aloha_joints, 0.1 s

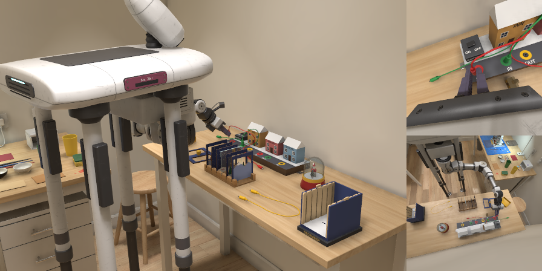R joints -87 82 90 90 86 46 17, 807 326 76, 68 -19 -71, -26 -96 0, 11. Torso joints 613. Base. Camera -664 -1158 787, 63 71 -33, 74 -67 -3
[-1.517, 1.428, 1.579, 1.573, 1.504, 0.803, 0.294, 0.10, 0.613, 0.000, 0.000, 0.000]

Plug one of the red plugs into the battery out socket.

[-1.495, 1.425, 1.590, 1.570, 1.526, 0.787, 0.268, 0.00, 0.613, 0.000, 0.000, 0.000]
